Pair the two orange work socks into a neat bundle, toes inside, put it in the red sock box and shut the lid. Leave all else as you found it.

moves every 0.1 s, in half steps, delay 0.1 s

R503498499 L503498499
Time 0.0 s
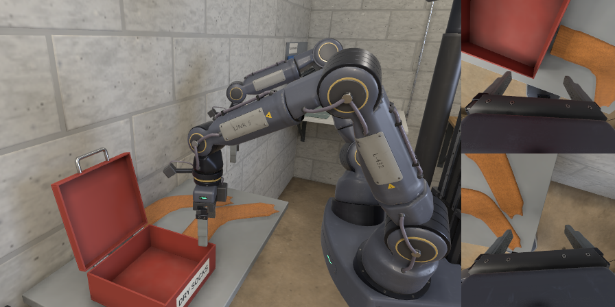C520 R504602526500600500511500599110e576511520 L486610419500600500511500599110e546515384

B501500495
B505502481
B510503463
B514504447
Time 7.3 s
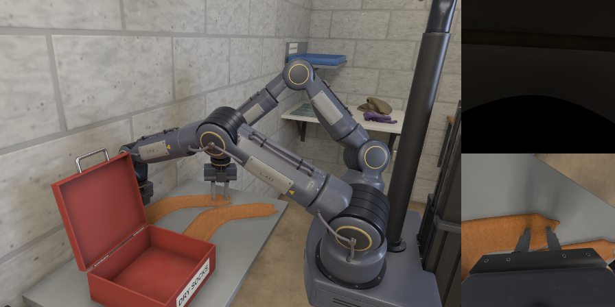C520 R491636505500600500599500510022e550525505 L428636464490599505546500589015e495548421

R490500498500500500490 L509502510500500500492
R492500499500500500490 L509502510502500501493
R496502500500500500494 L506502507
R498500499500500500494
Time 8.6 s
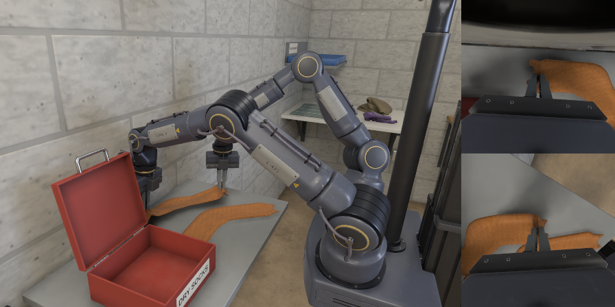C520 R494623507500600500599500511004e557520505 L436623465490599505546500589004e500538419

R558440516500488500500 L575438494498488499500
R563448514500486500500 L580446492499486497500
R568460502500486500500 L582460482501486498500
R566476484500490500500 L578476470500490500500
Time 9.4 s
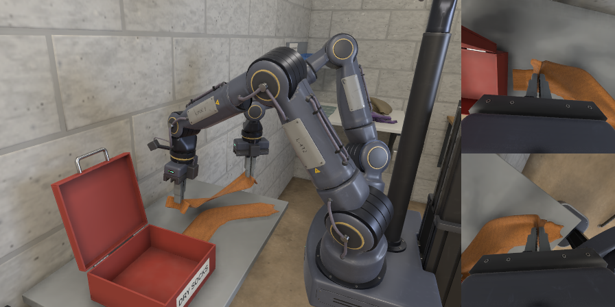C520 R519613501500600500597500524004e581507507 L465613453490599504535500594004e520515405

R531554465 L533552465
R529556468 L532556467
R525556473 L526556471500498500500
R521552478 L519552477
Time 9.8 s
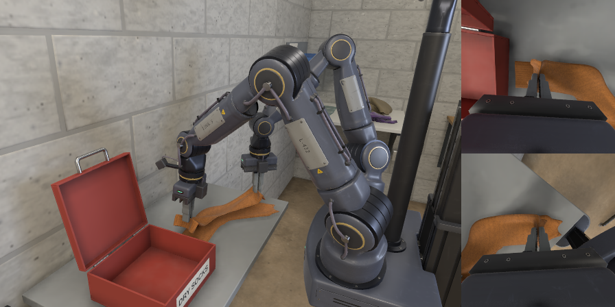C520 R524625494500600500597500524004e576508504 L471624447490599503534500594004e520515404

R517550483 L517550483
R513546488499500502510 L513546488500500500510
R507538492 L509538493500500500508
R505526498500500500524 L504526495500500500521
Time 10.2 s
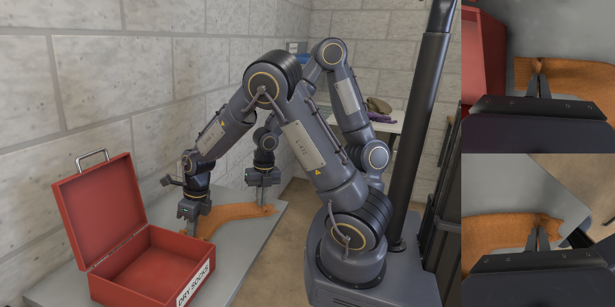C520 R527635492499600500597501524004e570511501 L473634444490599503534500594007e517517406

R508512501 L500512494
R514504503501500498527 L497504490500500500524
R518504505 L497504486
R518504505501500498516 L497504486
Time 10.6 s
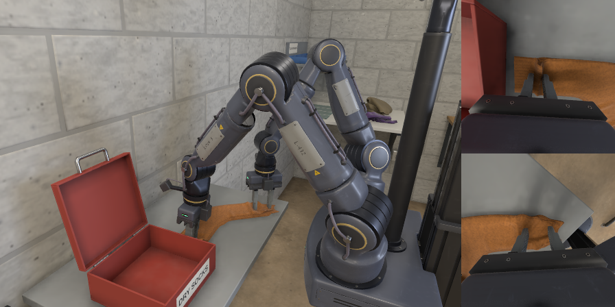C520 R529636492500600500597500524041e569511501 L473635442490599504534500594033e516518405

R519504505 L498504489
R518504505501500496500 L498504489
R520504503 L498504489
R520504503 L500500494498500499500
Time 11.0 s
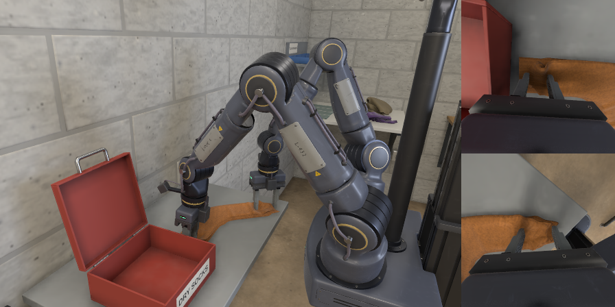C520 R532636493501600501597499524056e571510501 L472635440491599504534499594036e516518404

R516504504500500500500 L501482496497500497500
R510506502498500506500 L501460498497500497500
R506506500497500507500 L500436500498500495500
R506506500498500506489 L502422501497500492504
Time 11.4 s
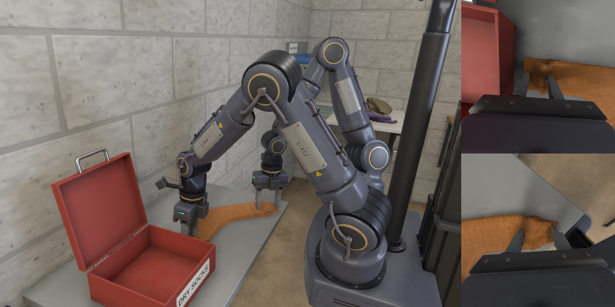C520 R533636493496600499597504524056e573509502 L472628440493600503534500594036e519516401

R506506502499500502500 L502418494495500490500
R504506501500500500479 L506418485497502492509
R500506500 L512426464498502493500
R494506498500500500468 L518434441498502495513
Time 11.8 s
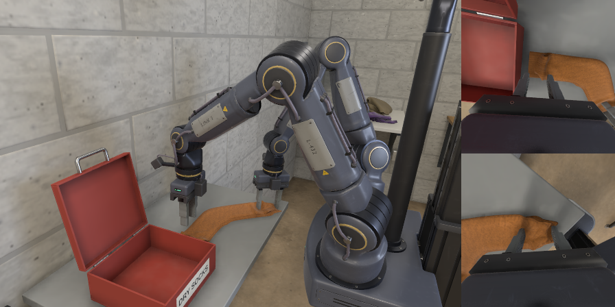C520 R533636493495600499597505524047e573509502 L472614438498600501535500594036e523513397

R491504496 L523444419499504497500
R491504496501500496490 L526454409498504499518
R491504496502500494490 L529458402500504500500
R491504496501500492492 L528460404500504500504
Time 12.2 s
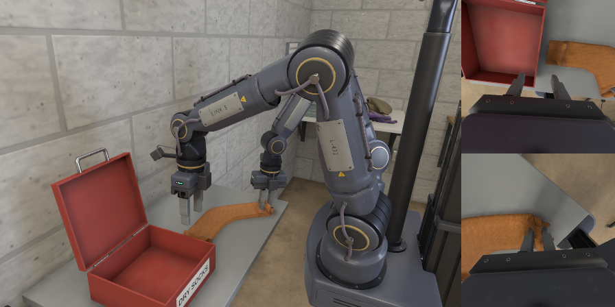C520 R530636492497600500597503524013e571510501 L477602419500600500537500593054e537507382

R491504496501500492493 L529458402500506500500
R490504498501500492500 L528458404
R490504498503500493500 L528460406498504499500
R492504499503500493500 L524462415498504499500
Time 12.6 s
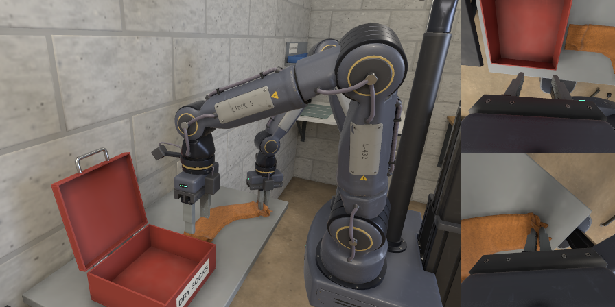C520 R528636492502600501597498524006e568511501 L483594399500600500540500592058e551506373

R496504499502500494500 L520468431
R498504499501500498490 L514478452498502499500
L509490476
hold
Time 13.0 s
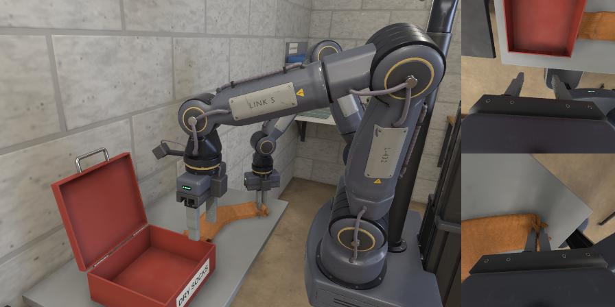C520 R527636491504600502597496524005e567512500 L486589388500600500542500591058e558506370

L502498501500500500500
hold
hold
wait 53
R494486500500502494500
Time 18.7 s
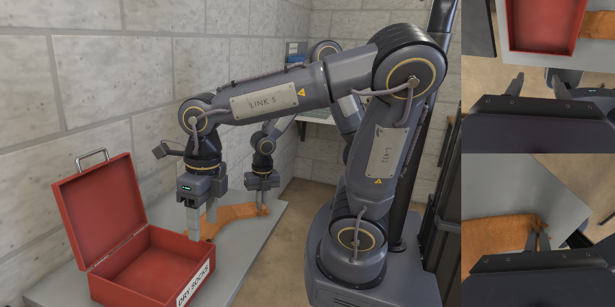C520 R527636491504600502597496524005e567512500 L486589388500600500542500591058e558506370

R484466496501502487500
R464454493501502485500
R451456488503502486500
R441470486503500486500
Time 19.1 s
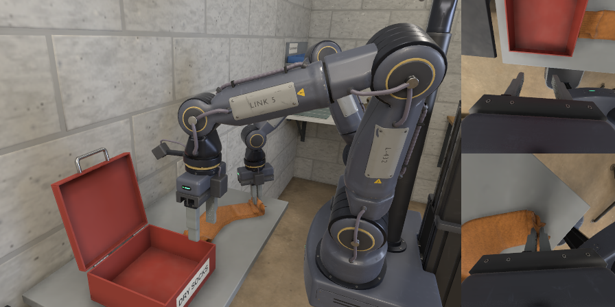C520 R521628490513599502597487522005e565513499 L486589388500600500542500591058e558506369

R435488484504500484500
R439514485503500486500
R451530488504500489512
R469536492504500491500
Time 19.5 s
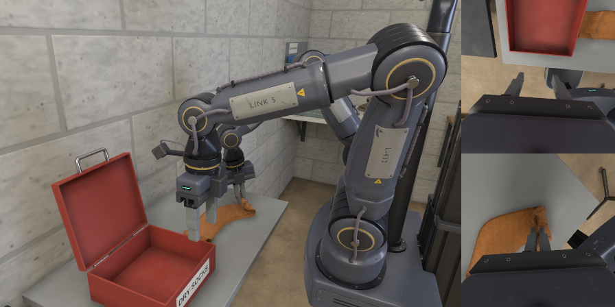C520 R509629487522597505595477522005e556519496 L486589388500600500542500591058e558506369

R482532495502500494525
R490516498
R494498500
R494486500499500502500e503498510
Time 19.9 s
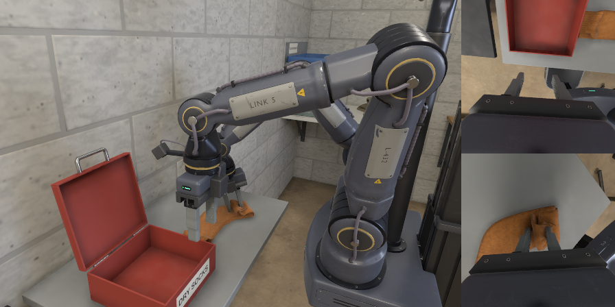C520 R505633486526596506594473521030e548525493 L486589388500600500542500591058e558506369

R496482499499500504506
R496466500496500509500
R496452499495500518510
R508454501495500524500
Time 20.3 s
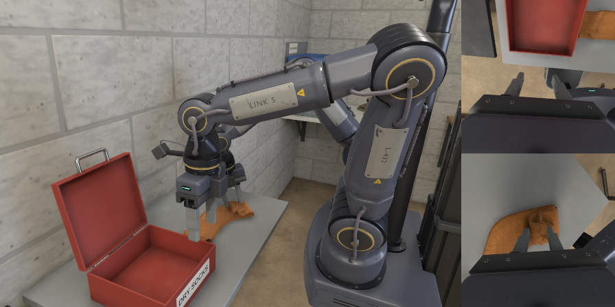C520 R503627486520598504596480522046e553521495 L486589388500600500542500591058e558506369

R521466506494500528504
R537480510492500531500
R545490511492500533500
R541494509494500528500
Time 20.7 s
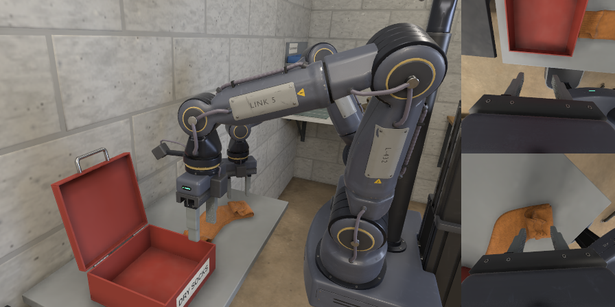C520 R509622487498600499598502522050e568511500 L486589388500600500542500591058e558506369

R531496508496500522500
R516498504
R507500503499500504500
hold
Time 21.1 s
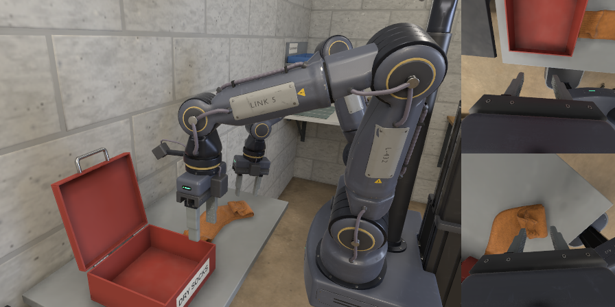C520 R513622488489599497597512522050e575509502 L486589388500600500542500591058e558506370

R502498501
R503500499
R504520501
R507540503499500502500
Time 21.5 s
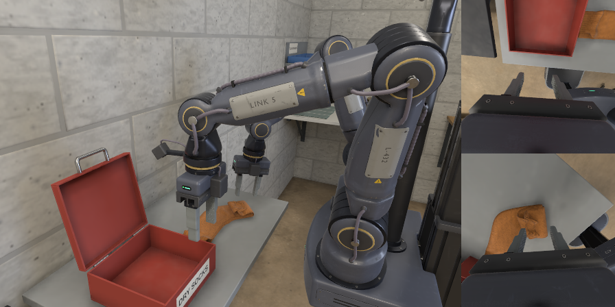C520 R513623488488599497597512522050e574509502 L486589388500600500542500591058e558506369

R507548505
R507546503
R506542502
R504532501
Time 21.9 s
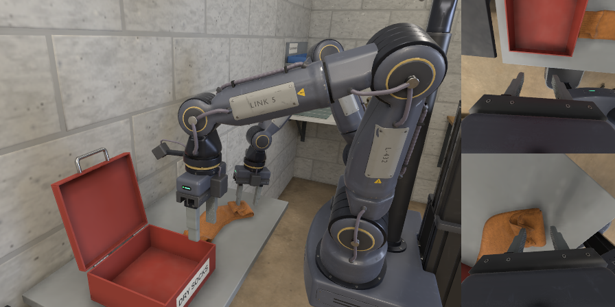C520 R515633489488599497597512522050e567512501 L486589388500600500542500591058e558506369

R502518501
hold
hold
R502504501500500500491
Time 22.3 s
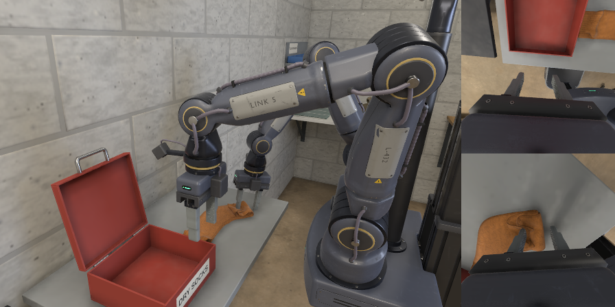C520 R514635489487599497597513522050e566513501 L486589388500600500542500591058e558506369

hold
hold
hold
hold
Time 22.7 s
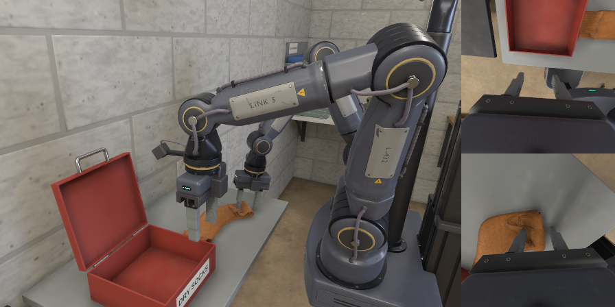C520 R514635489486599497597514522041e566513501 L486589388500600500542500591058e558506370

hold
R504502501501500496492
R502502501
R500502500502500494490
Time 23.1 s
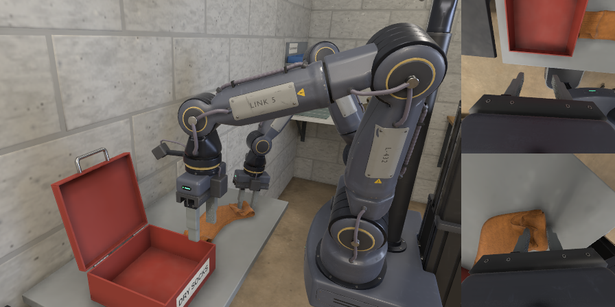C520 R514635489487599497597513522034e565513501 L486589388500600500542500591058e558506370

R496502499500500494490
R496502499500500494490
R494502498502500494490
R498504499503500493492
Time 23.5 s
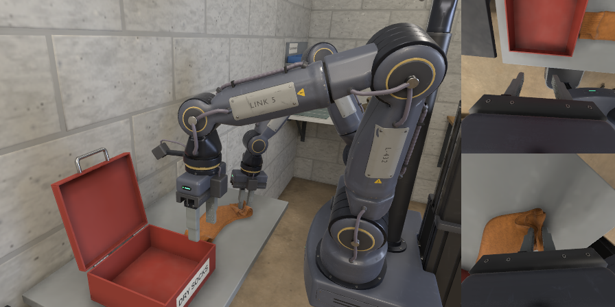C520 R512635488490599498597510522015e564514500 L486589388500600500542500591058e558506370

R496502499502500490500
R496502499502500488500
R494502498503500486500
R494502498503500486500
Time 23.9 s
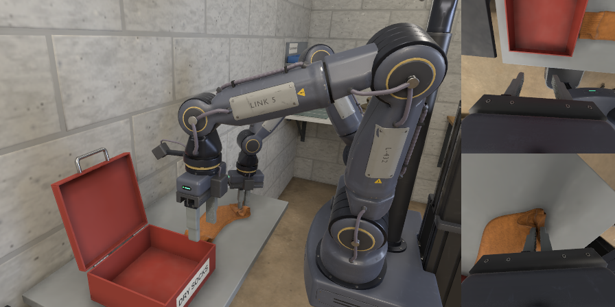C520 R511634488496600499597504522008e562515499 L486589388500600500542500591058e558506370

R496502499502500488500
R496502499502500490500
R498502499501500492500
R501502498
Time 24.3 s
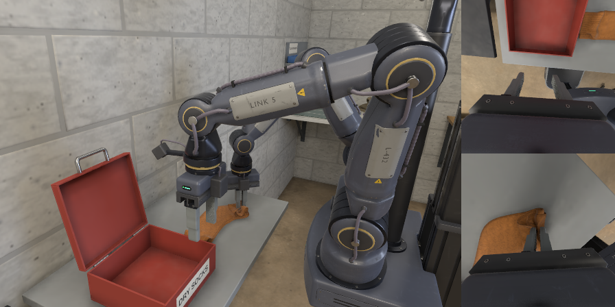C520 R510634488505600501597495522007e558517498 L486589388500600500542500591058e558506370

R499494497501492498500
R495482496501484498500
R492466493501474496500
R487456489502468494495
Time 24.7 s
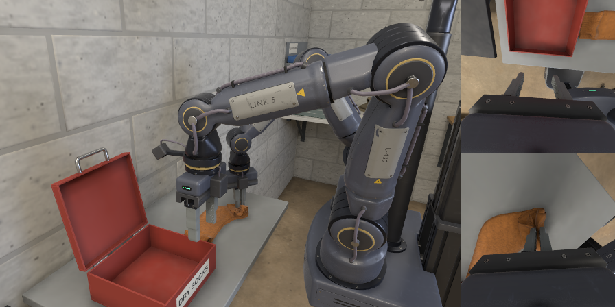C520 R509632487506600502595493529007e558517498 L486589388500600500542500591058e558506370

R479452481503464493500
R473458477503462493500
R466466470505462493500
R463472467505462493500
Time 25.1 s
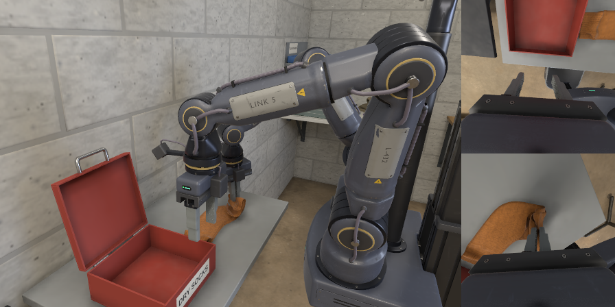C520 R504623483510599506584488552005e558517497 L486589388500600500542500591058e558506369

R460482465505462493500
R458490465505462493500
R459500463506462496500
R459510463506462496500
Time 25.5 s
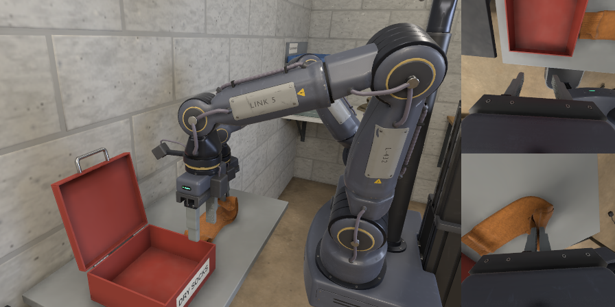C520 R494620475513598514564481574005e550523490 L486589388500600500542500591058e558506369

R463520469506462496500
R469528475506464496500
R477530481505470498500
R484534485504476500515
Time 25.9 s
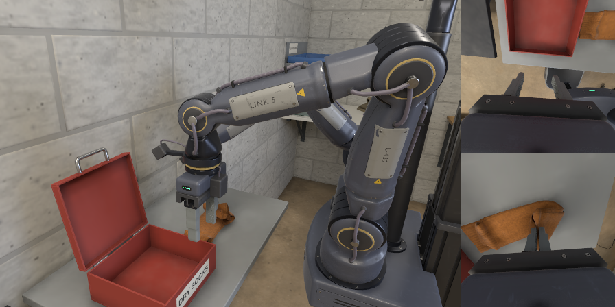C520 R487625469512597521543476587005e543531484 L486589388500600500542500591058e558506369

R488534491504482501500
R494530493502486501529
R496514494
R498498493
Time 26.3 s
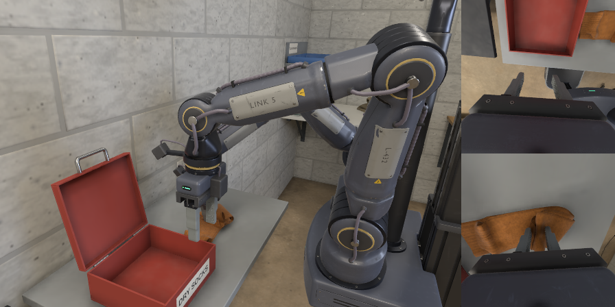C520 R485631467509597524534474590034e541534481 L486589388500600500542500591058e558506369

R499486491
R498480493497500501507
R498466493490500503500
R501452498483500506510
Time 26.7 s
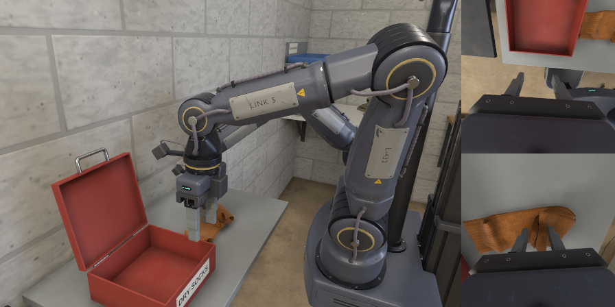C520 R484627466508597522534477591041e542533482 L486589388500600500542500591058e558506369

R509454516477500509500
R516466536475500510505
R525482559470500510500e542464597
R529492571467500513500
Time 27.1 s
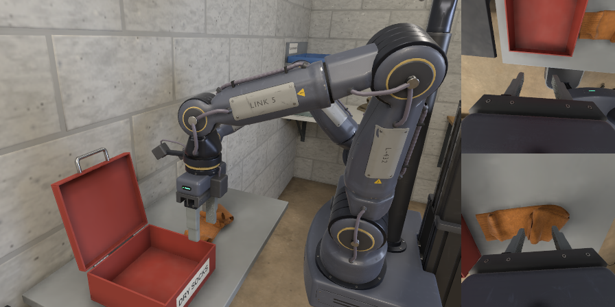C520 R486620472502600504535496594056e549524497 L486589388500600500542500591058e558506369

R524496565472500511500
R519496546480500507500
R511498521489500502500
hold
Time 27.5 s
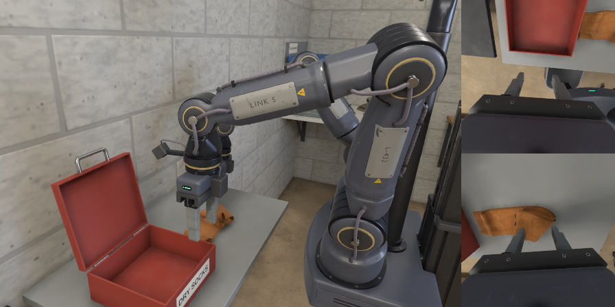C520 R490620482496599489535512593056e556521511 L486589388500600500542500591058e558506369

R502498501500500500500
hold
R503502503
R505516508
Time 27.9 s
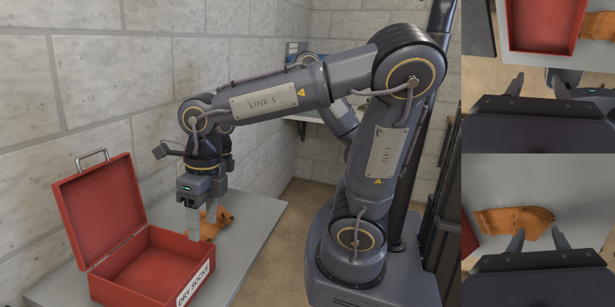C520 R490620482496599489535512593056e556521511 L486589388500600500542500591058e558506369

R508530514500502500500
R510544519
R512548520499502502500
R509544516
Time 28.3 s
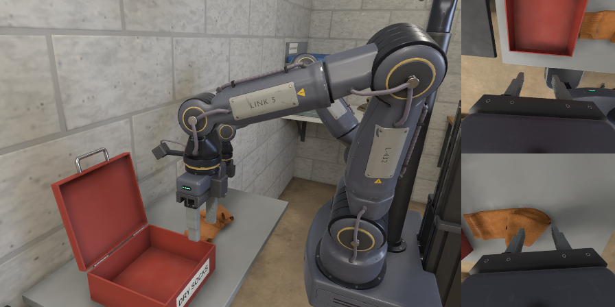C520 R492628485496599489536512593056e555524512 L486589388500600500542500591058e558506369

R505536510
R503530503
R502526501
R503514499
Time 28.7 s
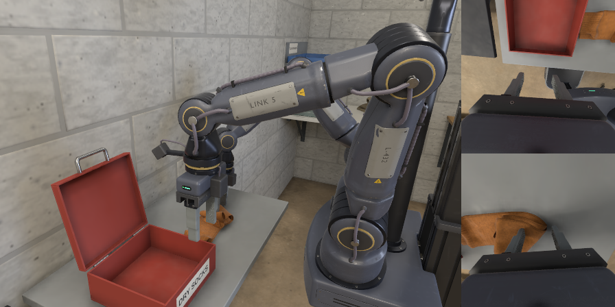C520 R492635487495599488536512592056e552526513 L486589388500600500542500591058e558506369

hold
hold
R502504501501500498491
hold
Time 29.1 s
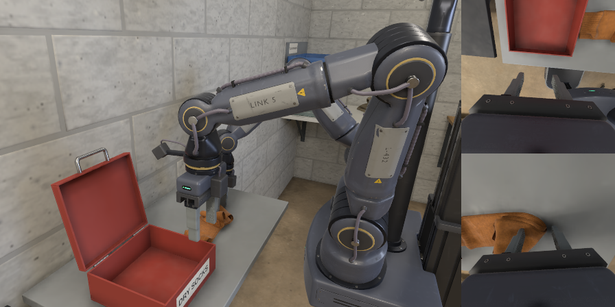C520 R492635487495599488536513592056e552527513 L486589388500600500542500591058e558506369

hold
R504502501502500501500
hold
R504504501502500501497
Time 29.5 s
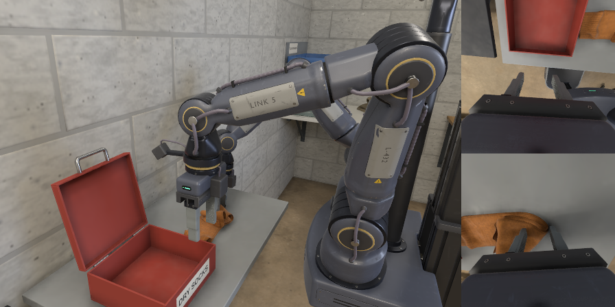C520 R492635486495599488536513592047e552526513 L486589388500600500542500591058e558506369

R504504501
hold
R504504501503500499490
R503502499503500497490
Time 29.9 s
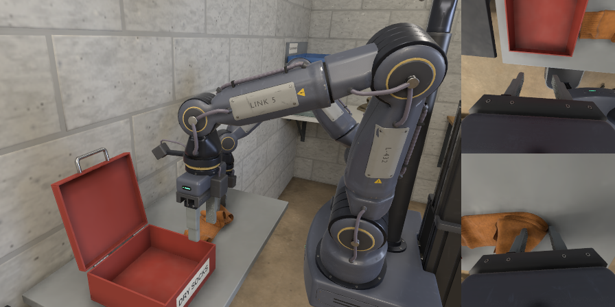C520 R492635486494599488536513592035e552526513 L486589388500600500542500591058e558506369

R501504496505500498490
R500504494505500498490
R499502491505500498490
R500502489505500498500
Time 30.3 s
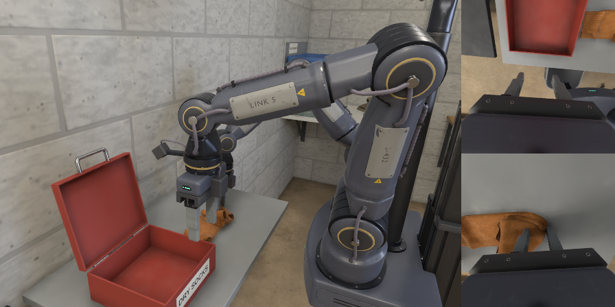C520 R491635485496599490536511593034e551526511 L486589388500600500542500591058e558506369

R500502489507500498500
R500502494510500497490
R499502491510500495490
R501502492513500494492
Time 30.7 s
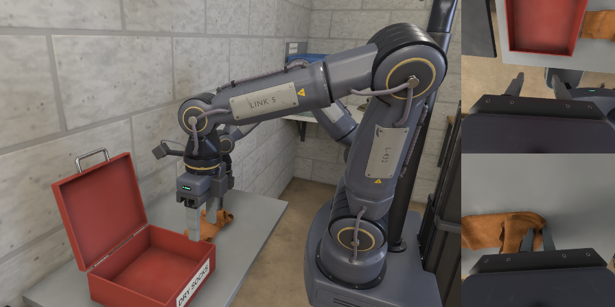C520 R491635483498600496536505593015e549526506 L486589388500600500542500591058e558506369

R499502491513500494492
R500502494512500496500
R500502494510500495500
hold
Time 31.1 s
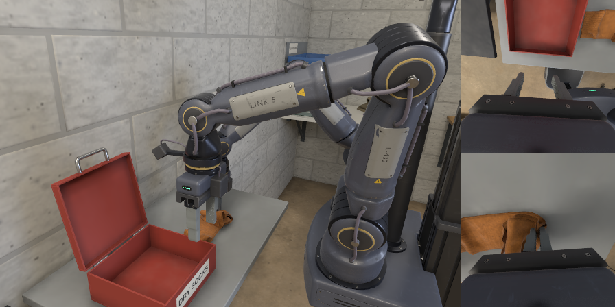C520 R490634482500600503536497593007e548527502 L486589388500600500542500591058e558506369

R501500496
R500484494503500499500
R499464487
R493444478504500500500
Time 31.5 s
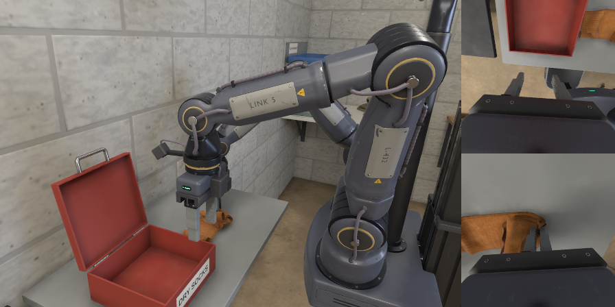C520 R490632481502600506536494593007e547527499 L486589388500600500542500591058e558506369

R492434471505500498500
R487436461507500498500
R484446453505500498500
R481458443505500498500
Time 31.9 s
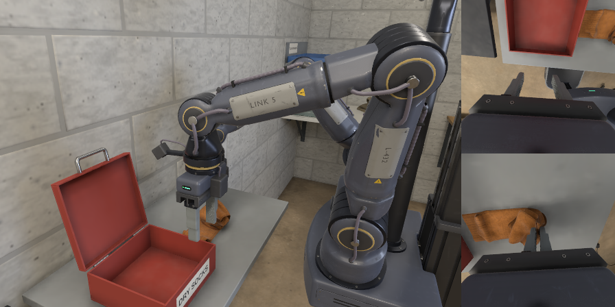C520 R487619472504599510536489593007e549524493 L486589388500600500542500591058e558506369

R480468441505500498500
R477480436507500498500
R476494433
R476510433505500498500
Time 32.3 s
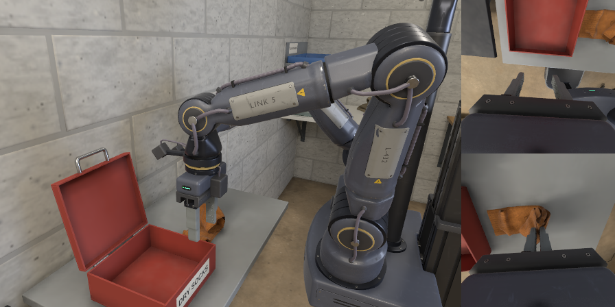C520 R482615459505599514536485592007e545529483 L486589388500600500542500591058e558506369

R479522438505500498500
R482536446505500498500
R486546454504500500500
R489548468504500500500
